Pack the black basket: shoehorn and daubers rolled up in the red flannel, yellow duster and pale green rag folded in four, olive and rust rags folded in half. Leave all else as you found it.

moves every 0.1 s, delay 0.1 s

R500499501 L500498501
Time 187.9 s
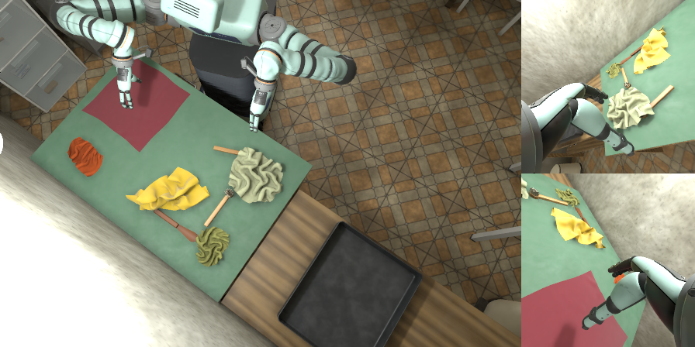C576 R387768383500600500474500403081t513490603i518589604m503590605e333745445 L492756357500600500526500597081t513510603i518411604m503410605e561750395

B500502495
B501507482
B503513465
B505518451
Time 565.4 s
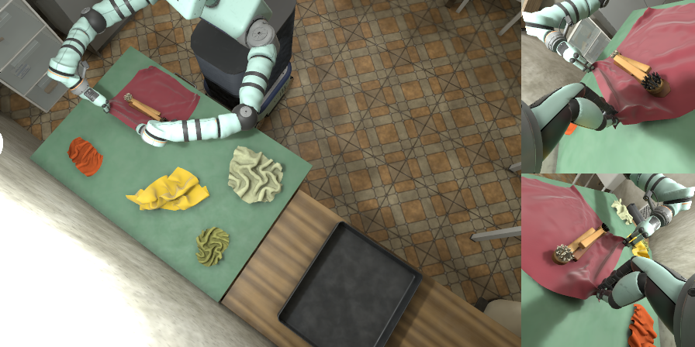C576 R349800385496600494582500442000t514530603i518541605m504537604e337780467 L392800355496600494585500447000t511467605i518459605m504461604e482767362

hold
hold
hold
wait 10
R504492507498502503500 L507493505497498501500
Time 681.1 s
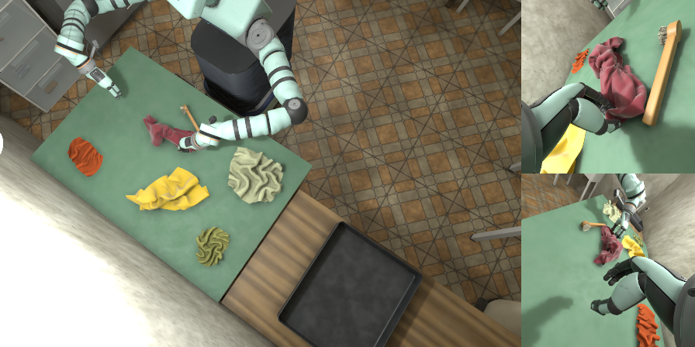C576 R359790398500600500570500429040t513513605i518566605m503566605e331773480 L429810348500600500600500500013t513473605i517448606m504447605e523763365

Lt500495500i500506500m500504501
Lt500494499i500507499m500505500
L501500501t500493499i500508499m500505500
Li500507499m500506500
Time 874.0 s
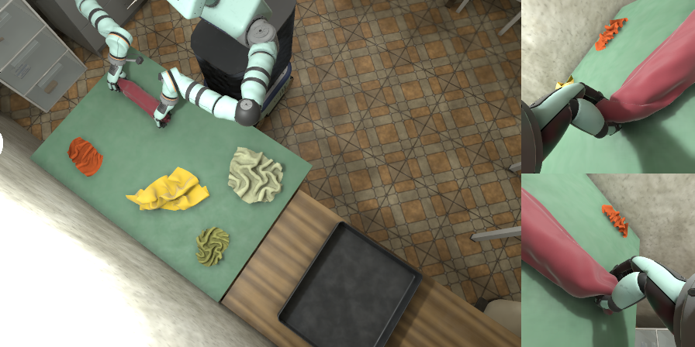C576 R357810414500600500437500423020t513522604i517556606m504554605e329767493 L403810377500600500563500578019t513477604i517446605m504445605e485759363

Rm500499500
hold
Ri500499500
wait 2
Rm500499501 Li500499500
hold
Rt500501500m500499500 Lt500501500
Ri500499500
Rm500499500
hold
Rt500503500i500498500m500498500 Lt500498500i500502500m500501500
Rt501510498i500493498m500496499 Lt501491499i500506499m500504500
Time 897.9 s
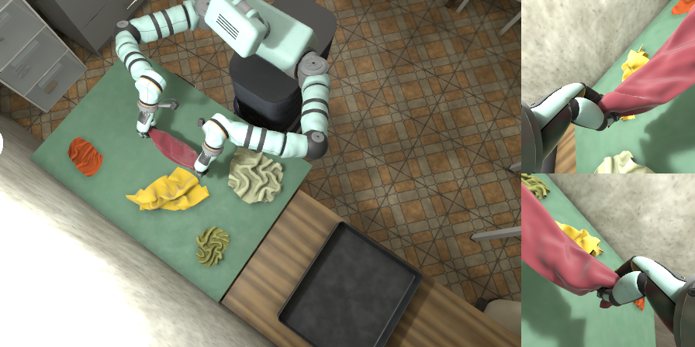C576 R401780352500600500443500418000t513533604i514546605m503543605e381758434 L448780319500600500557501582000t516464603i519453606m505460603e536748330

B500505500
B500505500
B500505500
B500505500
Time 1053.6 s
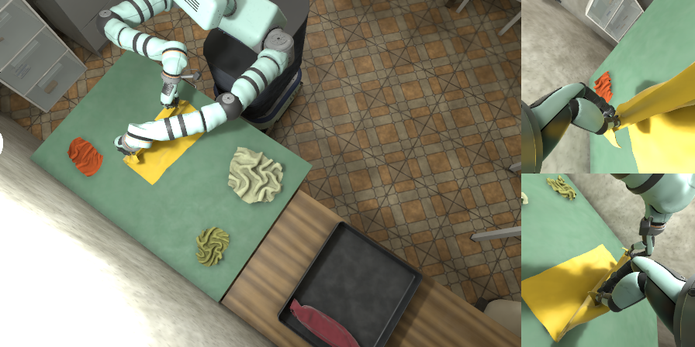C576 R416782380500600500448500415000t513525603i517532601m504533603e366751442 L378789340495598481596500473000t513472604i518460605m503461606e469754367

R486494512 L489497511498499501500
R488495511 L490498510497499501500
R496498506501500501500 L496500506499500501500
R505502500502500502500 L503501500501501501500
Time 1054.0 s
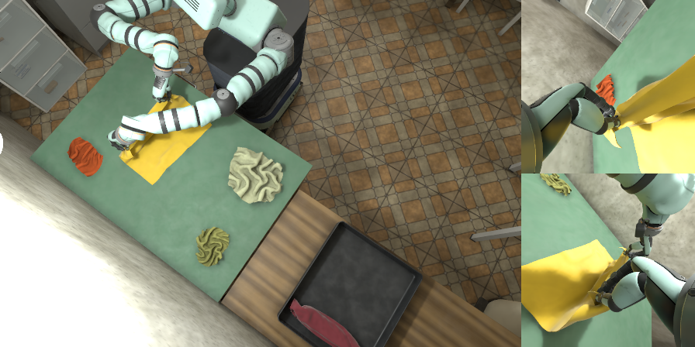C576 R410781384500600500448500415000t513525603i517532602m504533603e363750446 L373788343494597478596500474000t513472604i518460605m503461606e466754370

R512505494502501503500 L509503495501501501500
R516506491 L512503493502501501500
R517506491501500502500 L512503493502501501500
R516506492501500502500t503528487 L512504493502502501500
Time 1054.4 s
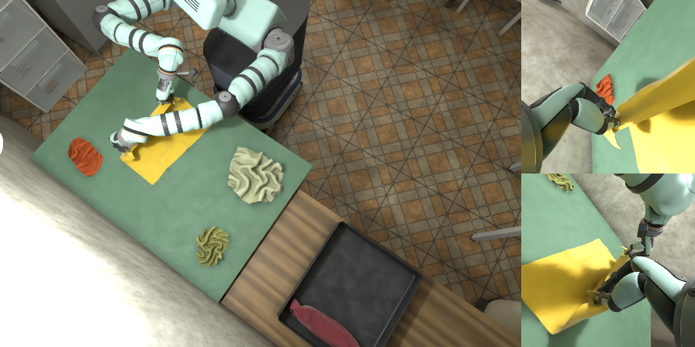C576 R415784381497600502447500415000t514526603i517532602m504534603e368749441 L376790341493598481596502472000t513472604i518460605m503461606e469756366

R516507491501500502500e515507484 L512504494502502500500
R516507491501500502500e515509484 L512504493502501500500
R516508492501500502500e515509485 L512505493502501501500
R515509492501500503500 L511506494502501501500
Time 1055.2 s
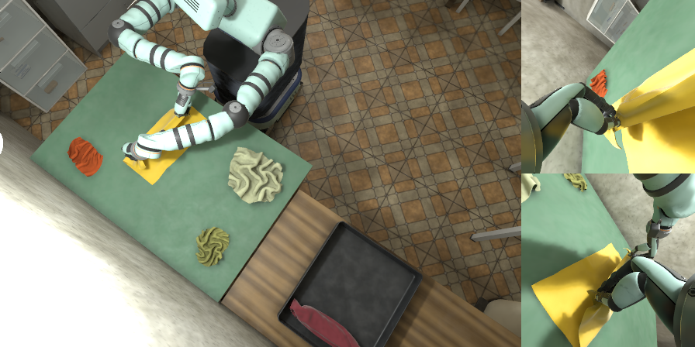C576 R427793373489599507447500415000t514526603i517533602m504534603e382752429 L384796335491599488595505469000t513472604i518460605m503461606e476761361

R514511494501500502500 L509508495503501501500
R513511494501500502500 L509508495503501500500
R513512494501500502500 L509508496502501500500
R512513495501500502500 L509509496
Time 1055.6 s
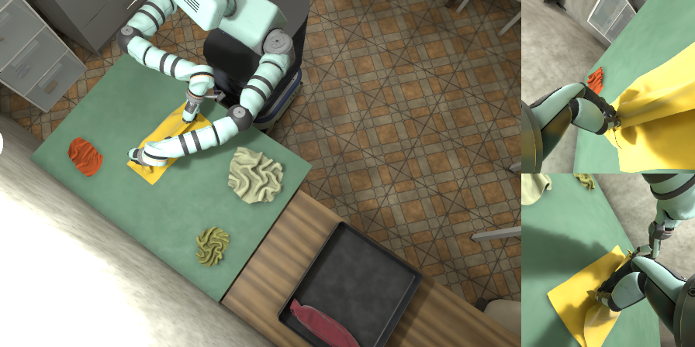C576 R433798370486599509447500415000t514526603i517533602m504534604e389754425 L388800332490599492595506468000t513472604i518460605m503461606e479765359

R511513495501500502500 L509510496502500501500
R510513496501500502500e511516493 L508509496
R508511498 L506507497501500501500
R505508499500500501500 L505505499
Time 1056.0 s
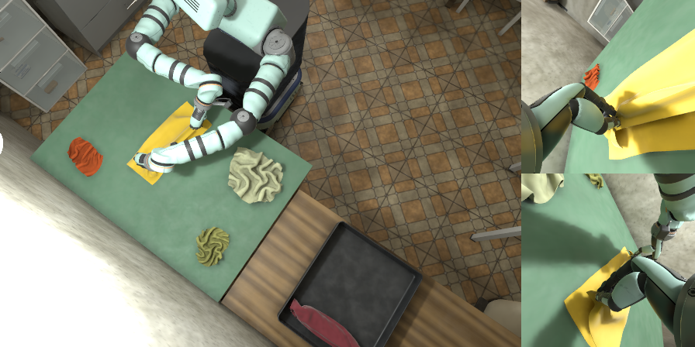C576 R437805367483598511447501415000t514526603i517533602m504535604e394759422 L391805330489599494595508468000t513472604i518460605m503461606e482768357

R503503501
L501499501
hold
hold
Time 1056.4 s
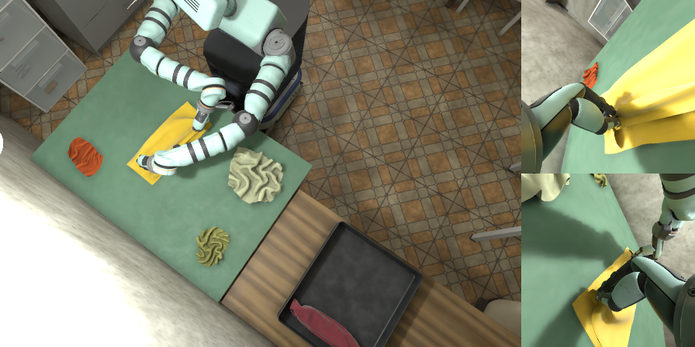C576 R438806367482598511447500415000t514526603i517533602m504535604e395759422 L392807329489599494595509468000t513472604i518460605m503461606e482768357

hold
R502500501498500498500 L501499501500500499500
R503500501497500496500 L501500500
R503501502496500495500 L501500500500500499500
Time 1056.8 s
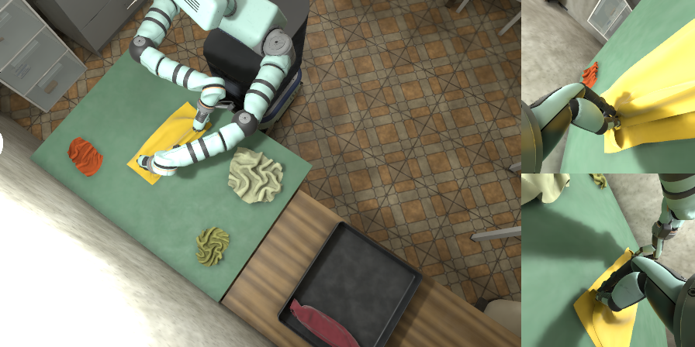C576 R438807367485598509447499415000t514526603i517533602m504535604e394760422 L393807329490599495595508469000t513472604i518460605m503461606e482768357

R504501502496500495500 L502500500500500498500
R504501501496500495500 L502500499
R504501501496500495500m501491494 L502500499500500499500
hold
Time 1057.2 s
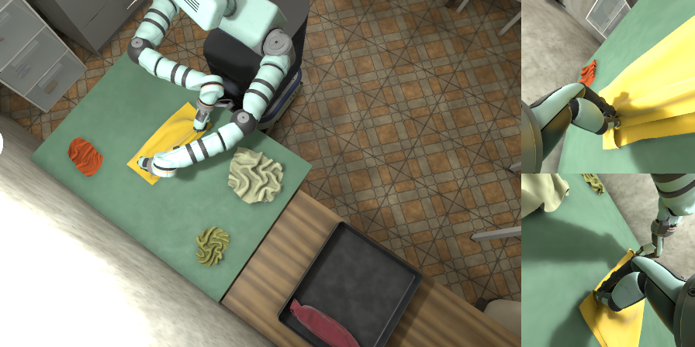C576 R440808366492600503447498415000t513527603i517533602m504536604e391763423 L393808328493600495595506469000t513472604i518460605m503461606e481769358

hold
hold
hold
R502499503498499498500t502524490i498489493m501495496 L501499501t503468485i497519489m501509494
R502499504496499497500t501508497i501507501m500511501 L502499501t501487495i500499499m500493499
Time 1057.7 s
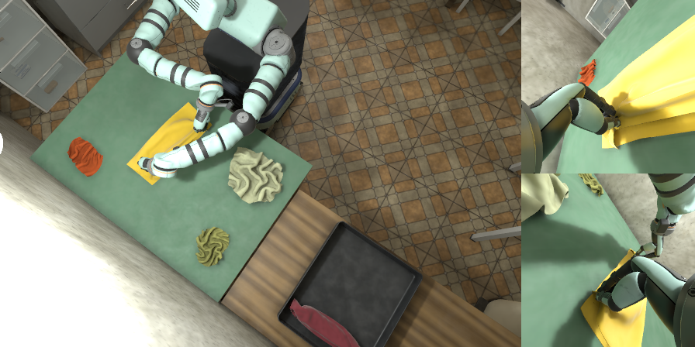C576 R440808366493600501448497415000t513527603i517533602m503536605e390764423 L394808328493600496595506469000t513472605i518460605m503460606e481769358

R502499505t499489501i502529505m499528503 L503499501t499511500i500478502m500475500
R502499504t499481502i501533504m500531501 L503498501t499521500i500472501m499475500
R501498503t500478502i500527501m501523499 L504497501t499525501i499476500m500480500
R501498503t500487501i499516499m501512498 L504498501t500515500i499485499m500488499
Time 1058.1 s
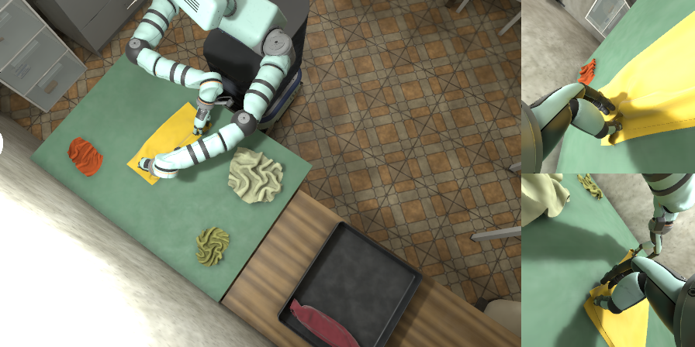C576 R441808367495600499448496415040t512512605i518564606m503567606e389764423 L395808327493600495595506469039t513487605i518435606m503436606e482769357

R501498503t500495500i499507499 L503498501t500505500i500494499
R501499503t500499500 L503498502500500499500
R501499503 L503498502
R501498503 L503498501e496499502
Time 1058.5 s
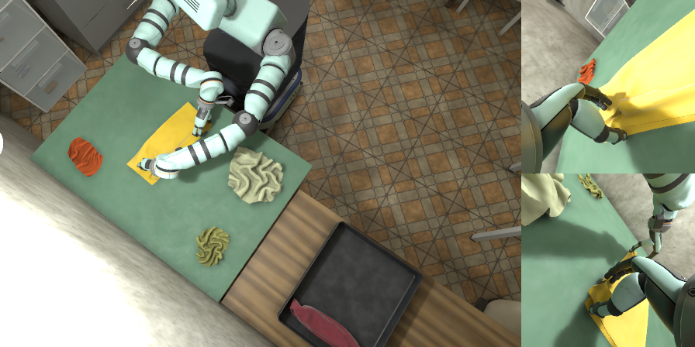C576 R441809368495600499448496415051t513507605i518571605m503571605e389764423 L396808327493600495595505469050t513492605i518430605m503430605e483769357

R501498503 L504499501e498499501
R501498503 L504498501
R501498503 L503498501
R501498503 L503498501
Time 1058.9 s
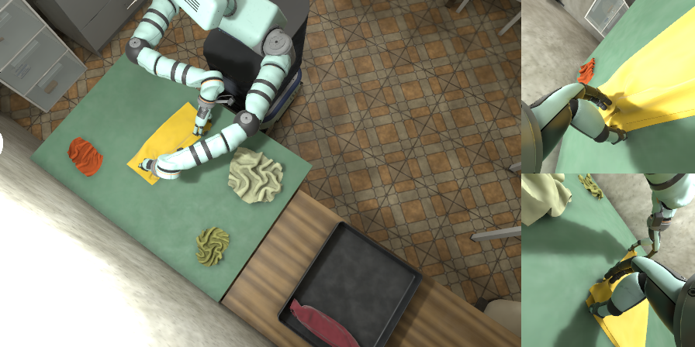C576 R442808369495600499448496415051t513507605i518571605m503571605e390763423 L397808326493600495595505469050t513492605i518430605m503429605e484768357

R501498503 L503498501
R502498503 L503498502
R502498503 L503498502
R501498503 L504497501
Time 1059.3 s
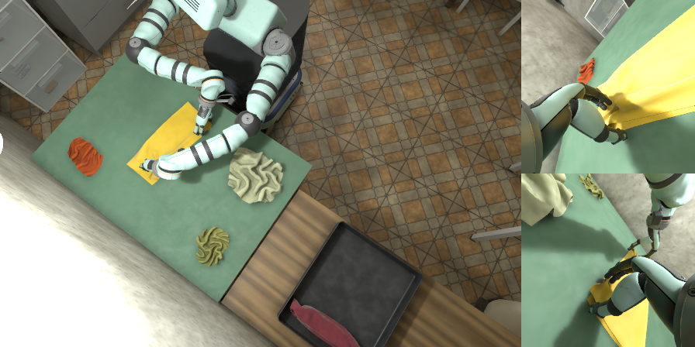C576 R442808369495600499448497415051t513507605i518571605m503571605e390763423 L398808326493600495595505469050t513492605i518430605m503429605e485768356

R500493503500500499500 L503493501
R499487503500500498500 L503488502499500499500
R496483504500500497500 L505483503499498499500
R491482506500498497500 L508481503500496499500
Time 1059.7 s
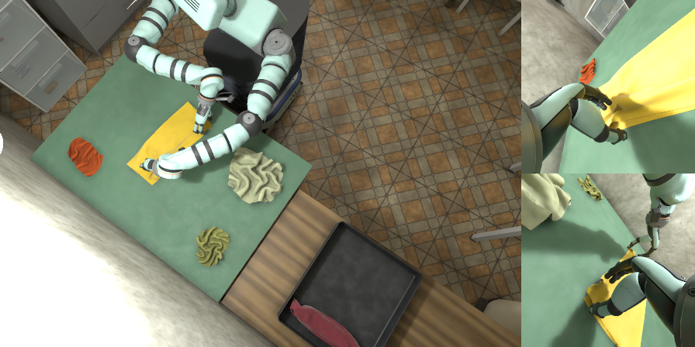C576 R442804370498600499448498415051t513507605i518571605m503571605e388760424 L400804326494600495595504470050t513492605i518430605m503429605e487765355

R484483507500496498500e480504509 L510483504501493498500
R480486508500495499500e477507511 L510486505501490498500
R477488508500495500500e477506512 L510488504501489498500
R477488508501495500500e477506513 L511488504501490499500
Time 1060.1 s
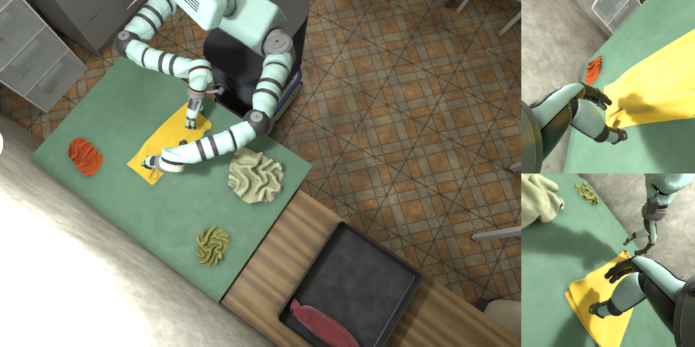C576 R434798373500600499454499411051t513507605i518571605m503571605e379761429 L404798327497600495599502483050t513492605i518430605m503429605e494760354

R477489508501495500500 L512489505501490499500
R477489507501495500500 L512489506501489499500
R476491504501495500500 L512491508501488499500
R476493500500495500500 L513493509501487499500e514487501
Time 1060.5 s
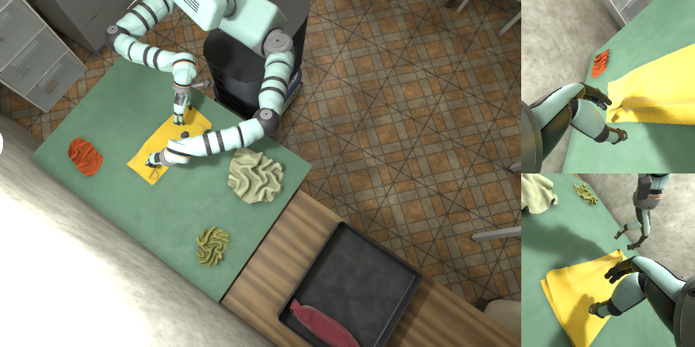C576 R423794375500600500461500408051t513507605i518571605m503571605e369762436 L409795329499600496600501500050t513492605i518430605m503429605e502755353

R476496496500496500500 L514495509502485499500e515486502
R476498493500496500500 L514496511502485500500
R476499492500496500500 L514498511501485500500
R476499491500496501500 L514498511501485500500
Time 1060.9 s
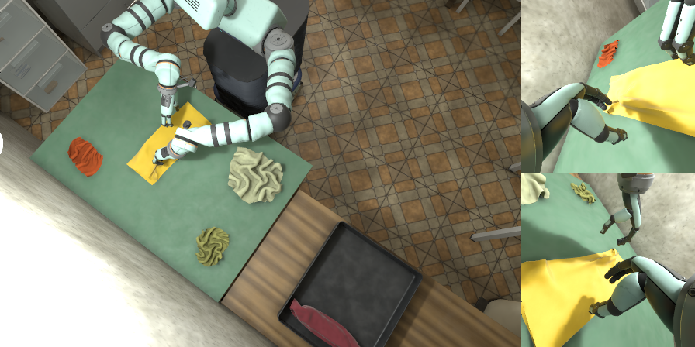C576 R412794372500600500468500405051t513507605i518571605m503571605e364768440 L415794333500600498597500523050t513492605i518430605m503429605e510748354

R476498491500496501500 L514498512501485500500
R477498492500496500500 L514498512501485500500
R479499493499497500500 L512498511501486500500
R482499494499498500500 L510498509501488500500
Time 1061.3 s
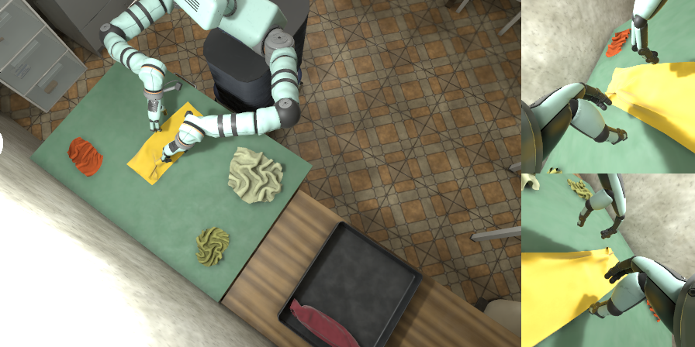C576 R402794368500600500473500404051t513507605i518571605m503571605e361771444 L421794338500600499590501545050t513492605i518430605m503429605e516744356

R490498497 L506498506
L502498502501498499500
hold
hold
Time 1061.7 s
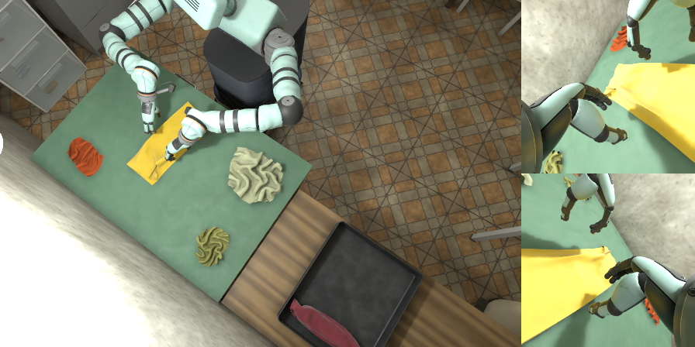C576 R399794367500600500474500403051t513507605i518571605m503571605e360772444 L422793339500600500587500550050t513492605i518430605m503429605e517743356

R500499502500499500500
Re501507498
R501498501
L501499501
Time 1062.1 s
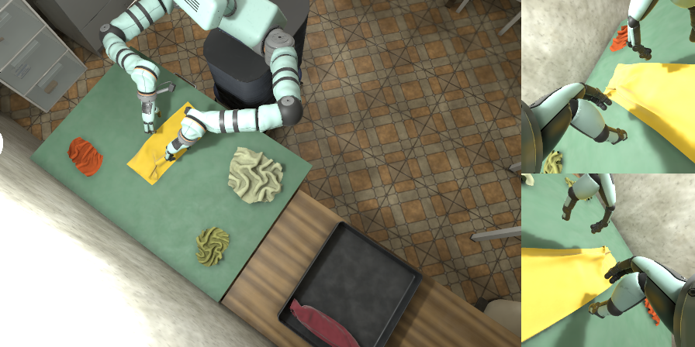C576 R400794367500600500475500403051t513507605i518571605m503571605e360773444 L422794339500600500587499550050t513492605i518430605m503429605e517743356

R497496505500501500500 L499498504499499500500t500497500i500502500m500501500
R490494511500502500500 L495499508499496501500t500490499i500506500m500503500e490496501
R486493516500502500500 L491499511500495501500t500496500i500502500m500501500
R484493517500502500500 L490499513500494500500t500501500m500501500
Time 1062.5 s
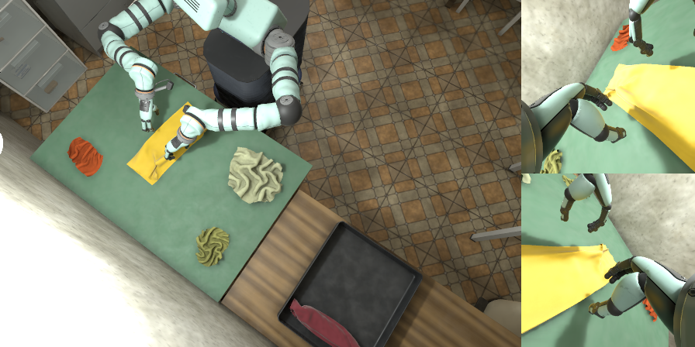C576 R396792370500600500473500404051t513507605i518571605m503571605e357772448 L420794341499600500584501554041t513486604i518433605m503431605e515741357

R484493516500502500500 L490500512500494500500i500498500
R484493516500503500500 L491500511500494500500
R484492517500503500500 L491500511499494500500
R484492517500502500500 L491500512499494501500
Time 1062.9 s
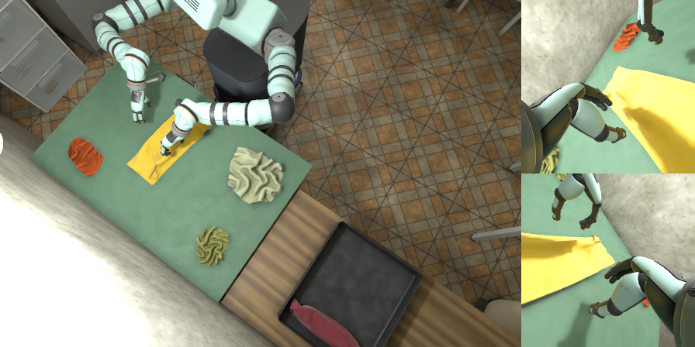C576 R389790377500600500469500405051t513507605i518571605m503571605e352770456 L416794346500600499579501562046t513490605i518432605m503431605e509739358

R484492516500502500500 L492501512500494501500
R484493516501502500500 L492502510500494500500
R485493516501503500500 L493503509499495500500
R484493516 L494504508499496500500
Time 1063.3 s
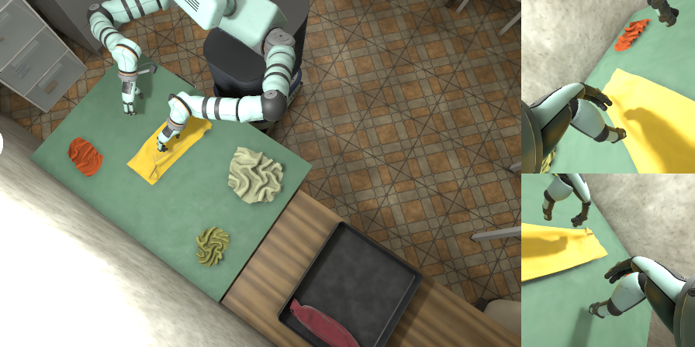C576 R381787384500600500466500406051t513507605i518571605m503571605e348768464 L412796350499600499573502568046t513490605i518432605m503431605e504738359

R484493516500502500500 L495505507500497500500
R484493515500503500500e495502514 L496505506500497500500
R484493515500503500500 L497506506500497500500
R484494516501502501500 L497507506500497500500
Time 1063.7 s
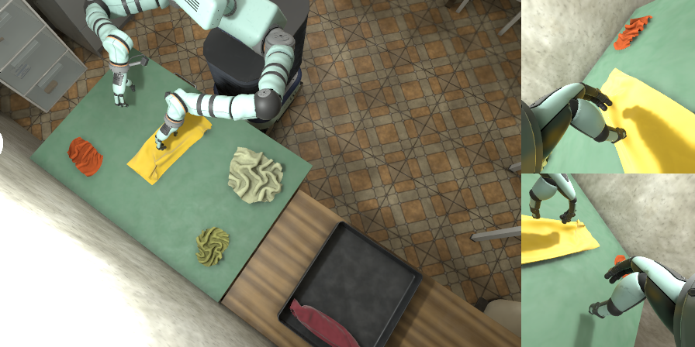C576 R374785391500600500462500407051t513507605i518571605m503571605e345768472 L410799353499600499569501572046t513490605i518432605m503431605e500738360

R485494515501502501500 L496507506500498500500
R486494514500503500500 L497506505500498501500
R487494512 L498505505500497501500
R490494510500502500500 L498504504500498500500
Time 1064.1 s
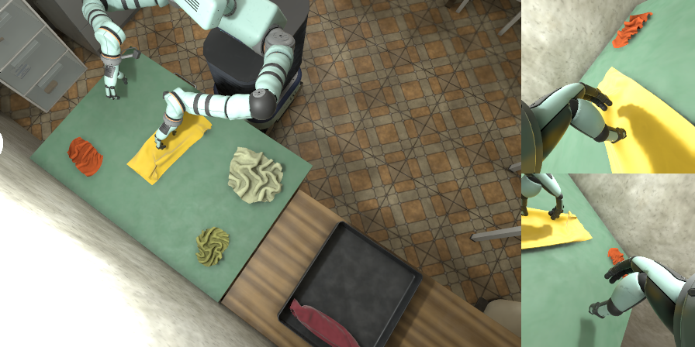C576 R367783397500600500459500409051t513507605i518571605m503571605e344766480 L408802355499600499567502575046t513490605i518432605m503431605e496739360

R494496507 L499503503500499500500
hold
R501498501
L501498500
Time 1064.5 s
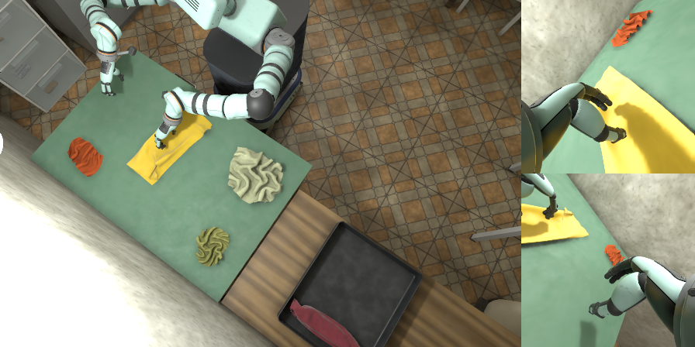C576 R365782398500600500458500409051t513507605i518571605m503571605e343765482 L408804355499600499566502575046t513490605i518432605m503431605e495739360

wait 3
L501498500
L501499499
hold
hold
L501498501
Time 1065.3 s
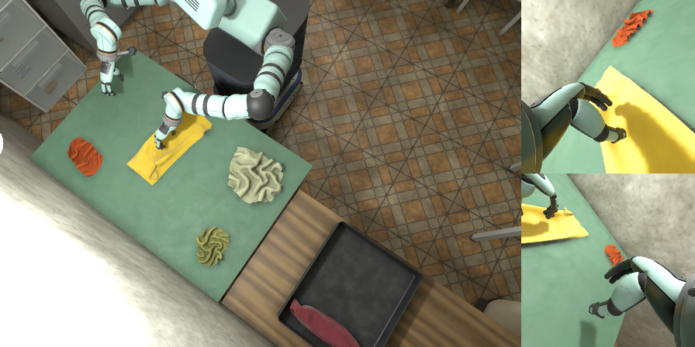C576 R365782398500600500458500409051t513507605i518571605m503571605e343765482 L408804355499600499566502575046t513490605i518432605m503431605e495739360

L501499501
L501503501
L501507501
R501499500 L501509500e494504500
L501510501e495505499
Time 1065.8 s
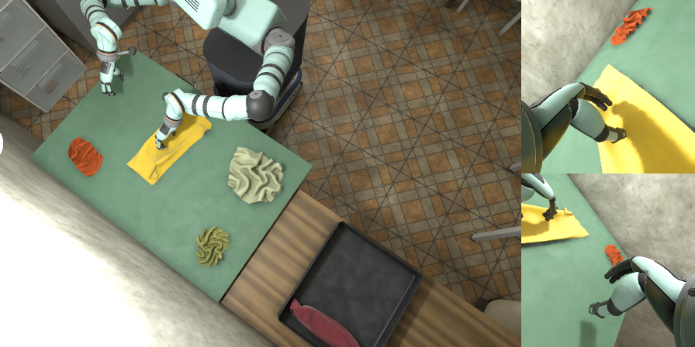C576 R365782398500600500458500409051t513507605i518571605m503571605e343765482 L407807355499600499566502575046t513490605i518432605m503431605e494740360

L502508501
L502507500
L501503500
L501500501
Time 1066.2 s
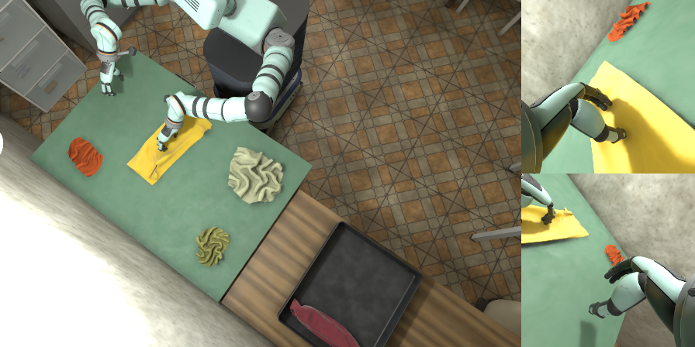C576 R365782398500600500458500409051t513507605i518571605m503571605e343765482 L408810355499600499566502575046t513490605i518432605m503431605e494742359

hold
hold
L500500499t500497500i500503500m500503500
Lt500495500i500505500m500505500
L499500498i500505500m500505500
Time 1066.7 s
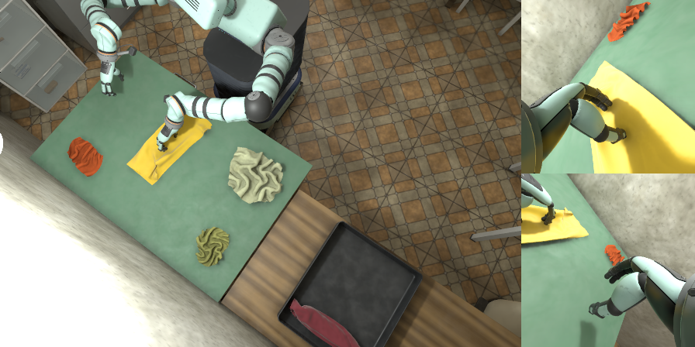C576 R365782398500600500458500409051t513507605i518571605m503571605e343766482 L407810355499600499566501575044t512490605i518434605m503433605e494742359

Li500505500m500505500
L499500498i500505500m500505500
L499500498i500505500m500505500
L499500498t501495500i500505500m500505500
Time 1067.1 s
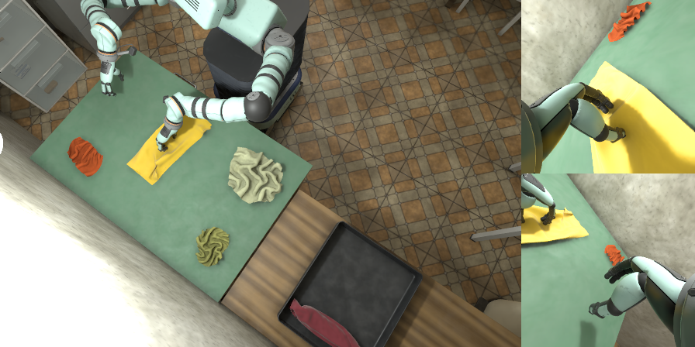C576 R365782398500600500458500409051t513507605i518571605m503571605e343766482 L407810354499600499566501575036t512489605i518440605m504439605e493742359

L499500498i500505500m500505500
L499500498t501494500i500505500m500505500
L499500498t500494500i500505500m500505500
L499500498t500494500i500505500m500505500
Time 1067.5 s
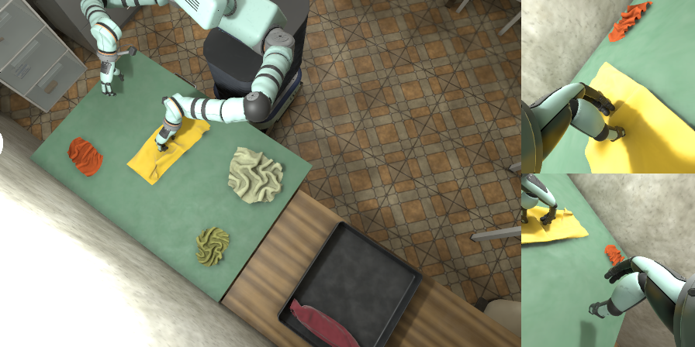C576 R365782398500600500458500409051t513507605i518571605m503571605e343766482 L406810353499600499566501575029t512487605i518445605m504445605e493742359

L499500498t500493500i500506500m500505500
L500500498t500493500i500506500m500505500
L500500498t500492500i500506500m500505500
L499500498t500491500i500506500m500505500
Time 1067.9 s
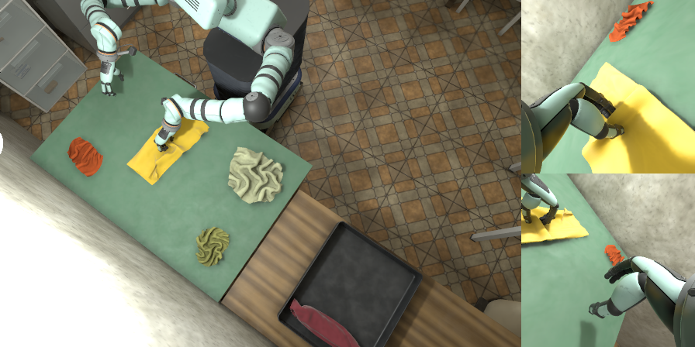C576 R365782398500600500458500409051t513507605i518571605m503571605e343766482 L405810352499600499566501575018t512483605i518452606m504451605e492743359

Lt500491500i500506500m500505500
L500500499t501490499i500507499m500505500
Lt501489499i500507498m500506500
Lt501491499m500506500
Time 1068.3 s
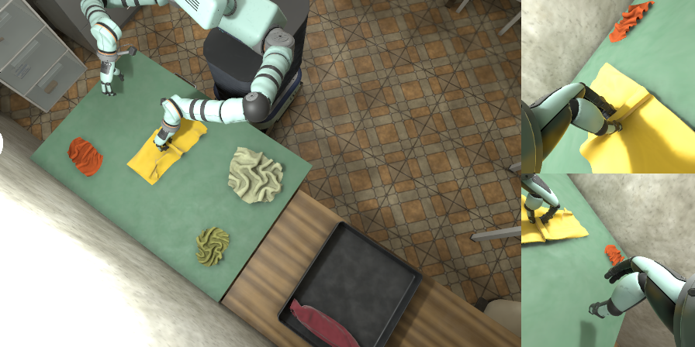C576 R365782398500600500458500409051t513507605i518571605m503571605e343766482 L405810352499600499566501575006t512477606i518459605m503456606e492743359

Lt501494499i499502500m500502499
Lt502480494i498510496m500507497
Lt504467486i497518490m501511493
Lt505460479i496522486m501513492
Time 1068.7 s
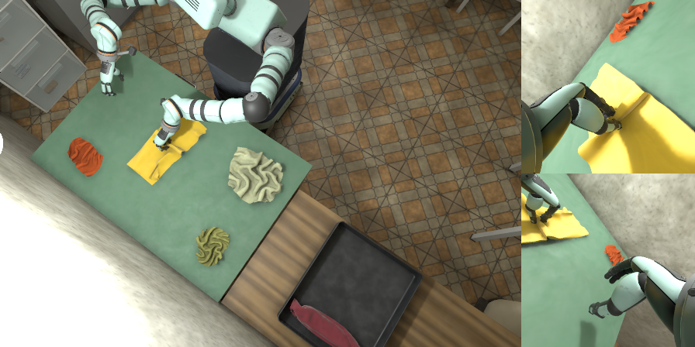C576 R365782398500600500458500409051t513507605i518571605m503571605e343766482 L405810352499600499566502575001t512475605i517462604m503460605e492743359

Lt505461480
Lm501511493
Li496520487
hold
Lm501512493
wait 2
Lt505462480
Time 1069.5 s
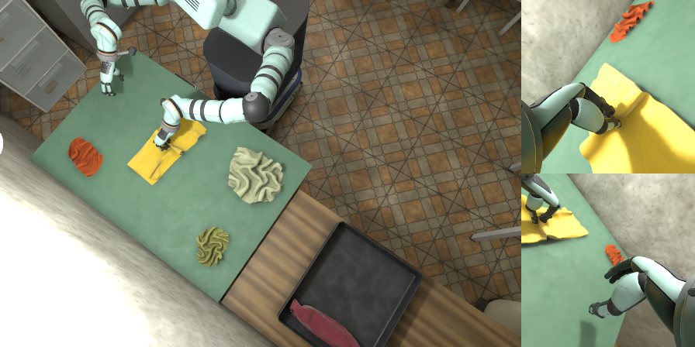C576 R365782398500600500458500409051t513507605i518571605m503571605e343766482 L405810352499600499566502575000t513474605i518462604m503461605e492743359

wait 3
L501499500
L501498500
L501497500
L501496500i496521487
hold
L501497501
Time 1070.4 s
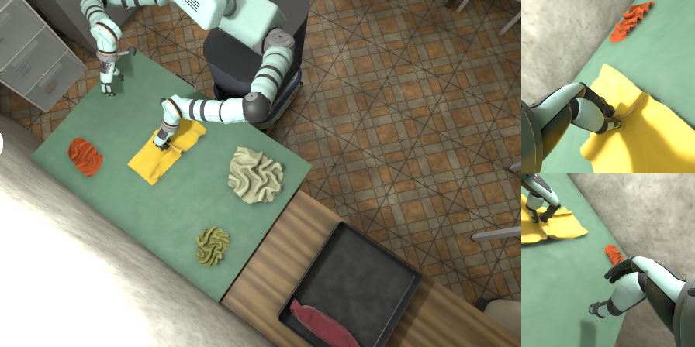C576 R365782398500600500458500409051t513507605i518571605m503571605e343765482 L405809352499600499566502575000t513473605i518462604m503461605e492743359

L501494501t505461480
L501491500
L501489500
L501488501
